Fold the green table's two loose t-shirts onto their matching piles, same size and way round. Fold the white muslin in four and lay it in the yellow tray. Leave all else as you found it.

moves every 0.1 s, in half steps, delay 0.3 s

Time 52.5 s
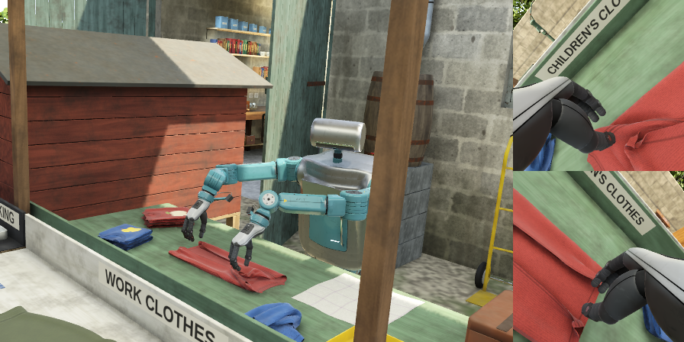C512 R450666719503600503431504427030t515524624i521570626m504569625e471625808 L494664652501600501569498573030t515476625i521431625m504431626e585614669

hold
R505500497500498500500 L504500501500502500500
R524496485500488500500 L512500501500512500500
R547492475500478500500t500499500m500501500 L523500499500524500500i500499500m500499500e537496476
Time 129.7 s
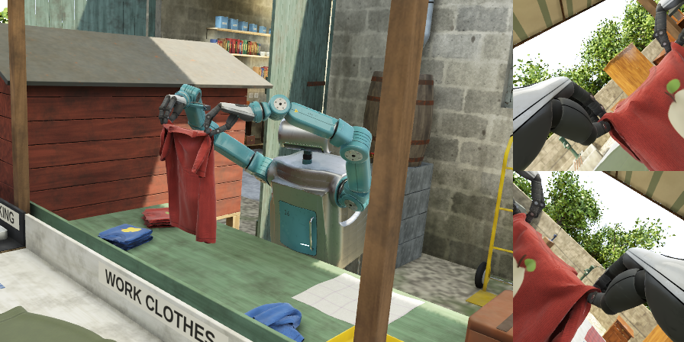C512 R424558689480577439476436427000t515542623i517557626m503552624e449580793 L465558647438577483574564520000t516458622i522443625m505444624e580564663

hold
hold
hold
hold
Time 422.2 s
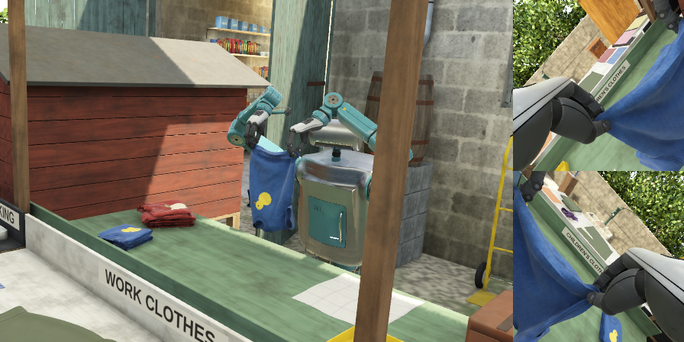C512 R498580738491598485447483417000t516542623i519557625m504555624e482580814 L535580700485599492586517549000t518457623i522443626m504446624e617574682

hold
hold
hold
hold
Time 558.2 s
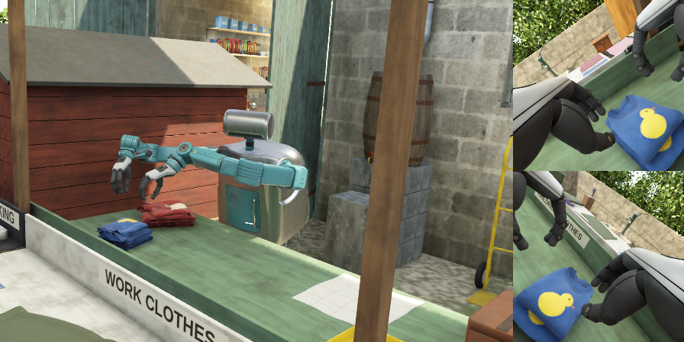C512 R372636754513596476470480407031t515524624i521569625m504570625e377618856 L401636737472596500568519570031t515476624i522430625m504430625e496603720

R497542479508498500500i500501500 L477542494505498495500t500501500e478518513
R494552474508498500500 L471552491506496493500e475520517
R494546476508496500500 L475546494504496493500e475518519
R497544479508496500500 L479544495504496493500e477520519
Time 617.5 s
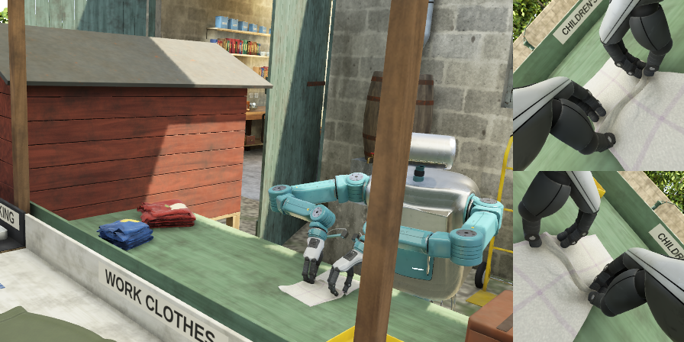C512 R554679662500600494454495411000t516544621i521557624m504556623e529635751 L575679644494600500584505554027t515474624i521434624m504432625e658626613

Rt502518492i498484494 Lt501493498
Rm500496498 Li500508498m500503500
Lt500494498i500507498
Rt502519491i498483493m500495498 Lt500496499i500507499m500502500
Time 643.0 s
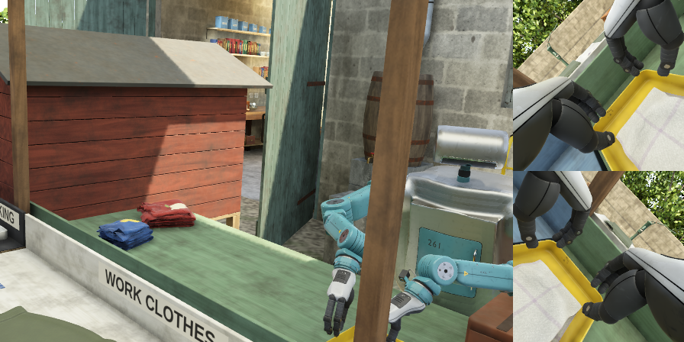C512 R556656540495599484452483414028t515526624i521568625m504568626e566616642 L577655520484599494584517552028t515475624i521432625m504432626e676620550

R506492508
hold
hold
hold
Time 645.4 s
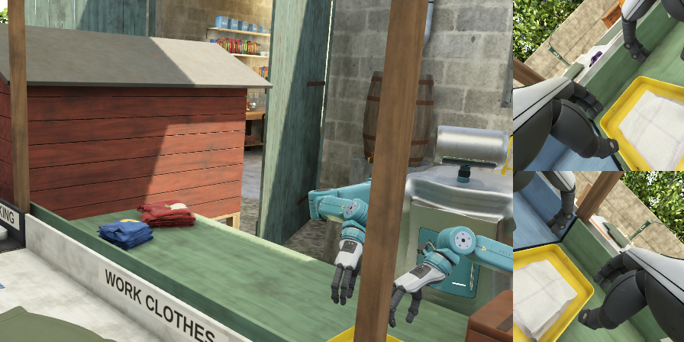C512 R561642554496599485452485414052t515514624i522581626m504581626e557611652 L588642528485599495584515552052t515487624i521419625m504419626e687617544

R499490514499500498500t500495500i500505500m500505500 L510488502t501505500i500495500m500495500
R497488514 L510490502
R497488514t500495500i500504500m500505500 L507490504t500505500i500496500m500495500
R497488514t500496500i500504500 L507488504t500504500i500496500
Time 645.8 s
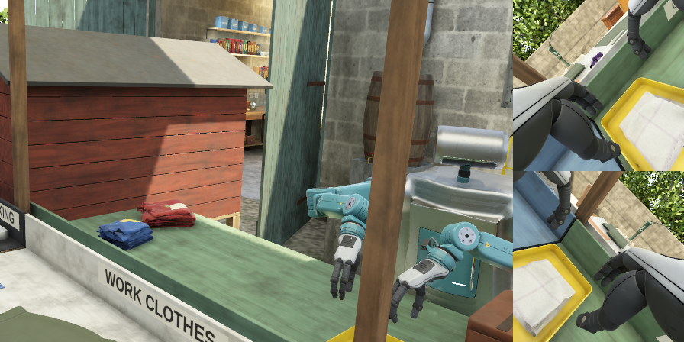C512 R561640556497599484452485413062t515508624i522585626m504585626e556610655 L590639529484599496584515552062t515492624i521415625m504415626e688616544

R499490512t501495500i499505500m500505500 L509488504t500505500i500495500m500495500
R499490512t501496500m500504500 L510488502501500502500t500504500i500496500
R499490514t500495500i500504500m500505500 L510488502t500505500i500496500m500495500
R499488514t500495500i500504500m500504500 L509490504t500505500i500496500m500495500e509488496
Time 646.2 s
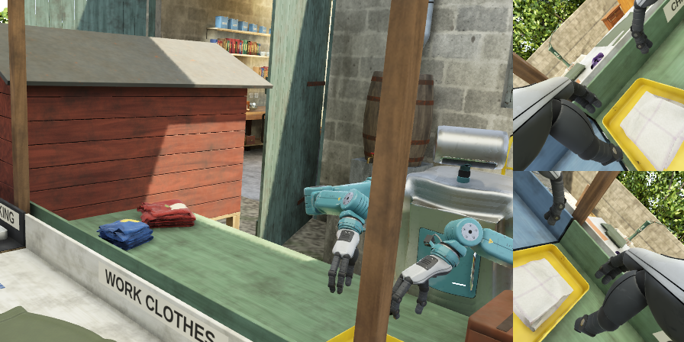C512 R560637559497599484452484414072t515503624i522591626m504591626e554609657 L592637530484599496584515552073t515497624i521409626m504409626e690615543

R497488514t500495500i500505500m500504500 L507488504t500505500i500496500m500495500
R497488512t500496500i500505500m500504500 L508488502t500505500i500495500m500495500
R499490512499498498500t500496500i500504500m501505500 L510490502t500504500i500496500
R499488514t500495500i500504500m501505500 L510490502t500504499i500496499m500495499
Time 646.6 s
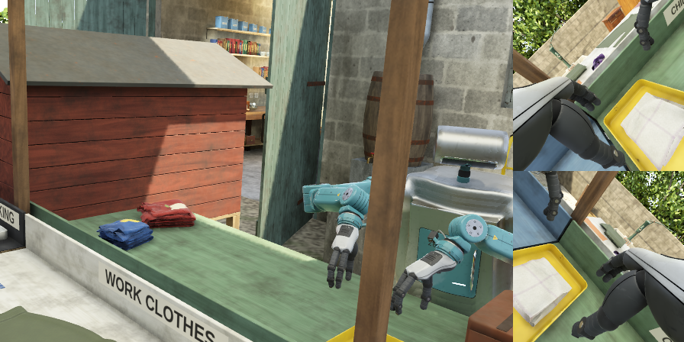C512 R560635562497599484452484414084t515497624i521596626m504596626e553608660 L594634530483599497584516552084t515503624i521404626m504403626e692614542

R497490514i500503499m500504499 L509488504502498500500t500503499i500497499
R497490512t500496499i500504499m500505500 L507488504t500504499i500495499m500495500
R497488512t500496499m500504500 L507488504
R500490510 L507492504
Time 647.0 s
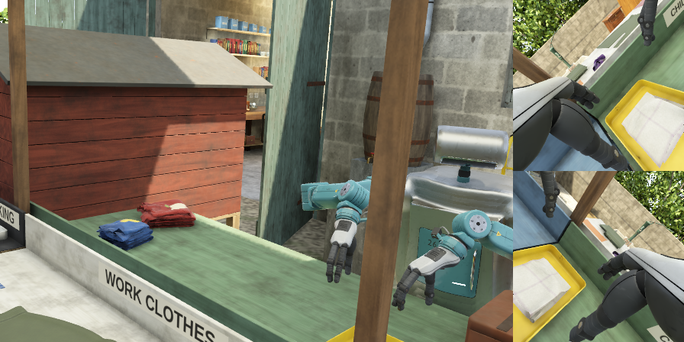C512 R559632565499599483453484413095t515492624i521603625m504602626e552608662 L596632531483599497584516552095t515508624i521398625m504398625e694613542

R501496506t500499500 L504496501
hold
hold
hold
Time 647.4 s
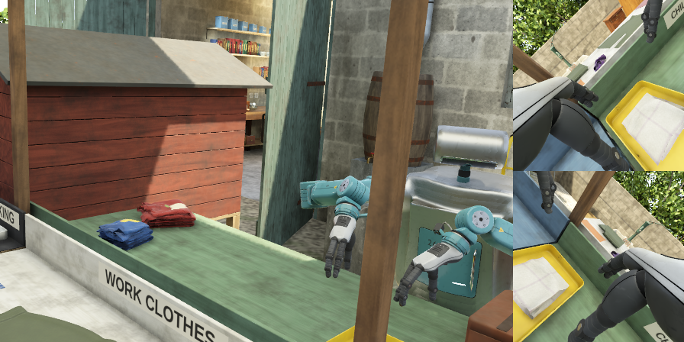C512 R559630568498599483452484413096t515487623i521604625m504606626e551607664 L597630532483599497583516553096t515512623i521394624m504394625e695612541

B497499500
B490496498
B480493496
B470490495
B461486493
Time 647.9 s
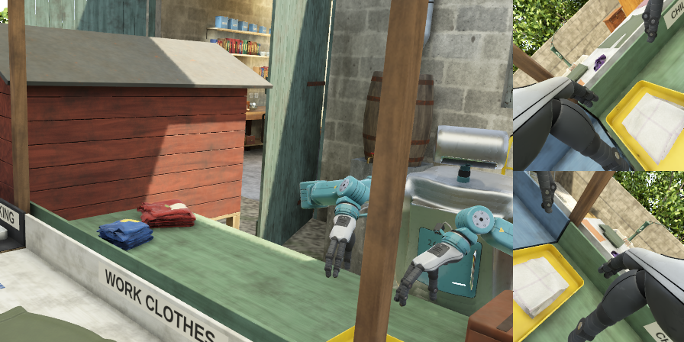C512 R559631568499599483452485413096t515488623i521604625m504606626e551607665 L597630532483599498583515553096t515512623i521394624m504394625e695612542

B453483492
B447482491
B443481490
B440479489
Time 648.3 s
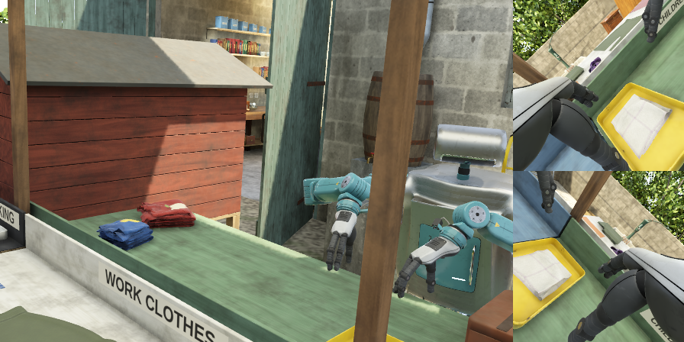C512 R562630582498599483451485414096t515488623i521604625m504606626e555607679 L600630545483599498584515552096t515512623i521394624m504394625e697612554

B439479489
B439479489
B442480489
B446482490
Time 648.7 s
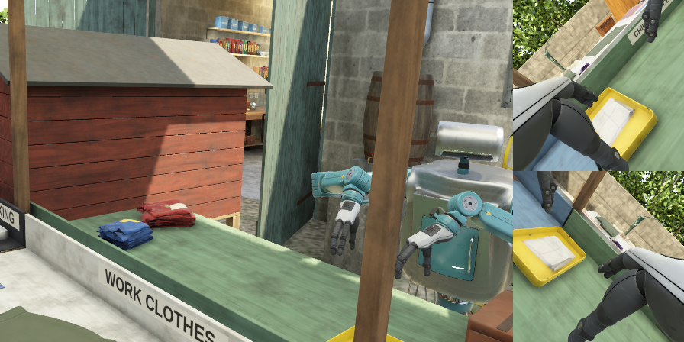C512 R570630611498599483448484416096t515488623i521604625m504606626e566607708 L606630573483599498586515549096t515512623i521394624m504394625e704612578

B452484491
B459486493
B468489494
B477492496
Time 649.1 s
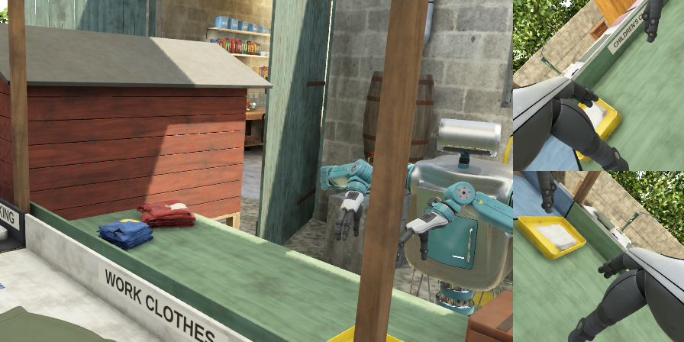C512 R578630641497599483446484418096t515488623i521604625m504606626e577607738 L613630602483599499587516546096t515512623i521394624m504394625e711612603

B487495498
hold
hold
hold
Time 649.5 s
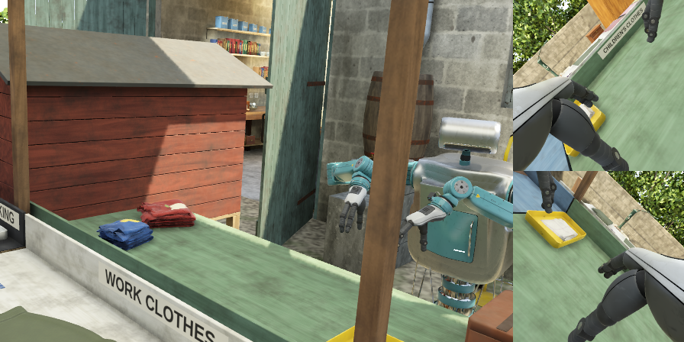C512 R583630658497599483444484419096t515488623i521604625m504606626e584607755 L618630618483599499588516544096t515512623i521394624m504394625e716612618

hold
hold
hold
hold
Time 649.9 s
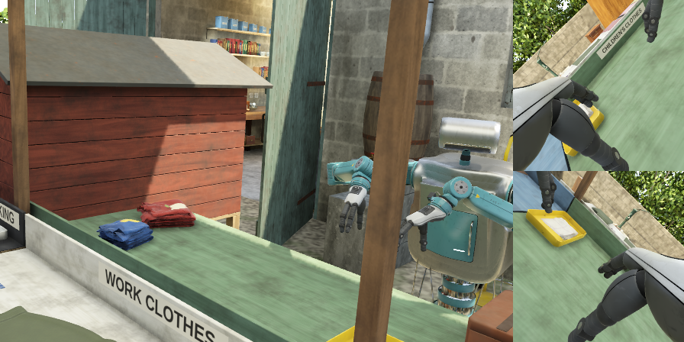C512 R583631658497599483444485419096t515488623i521604625m504606626e585607756 L618630618483599499588515544096t515512623i521394624m504394625e716612618

hold
hold
hold
hold
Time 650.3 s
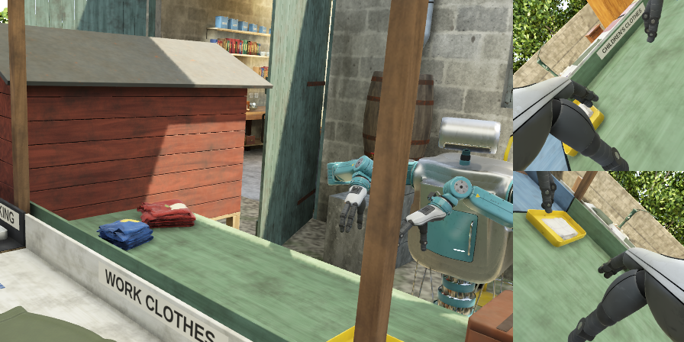C512 R583630658497599483444484419096t515488623i521604625m504606626e585607756 L618630619483599499588515544096t515512623i521394624m504394625e716612619

hold
hold
hold
hold
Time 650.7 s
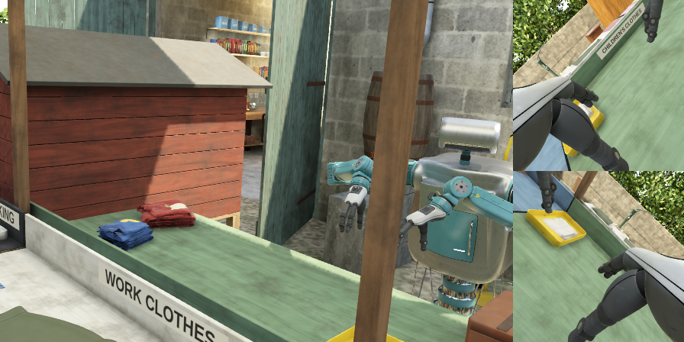C512 R583630658497599483444484419096t515488623i521604625m504606626e585607756 L618630619483599499588515544096t515512623i521394624m504394625e716612619

done
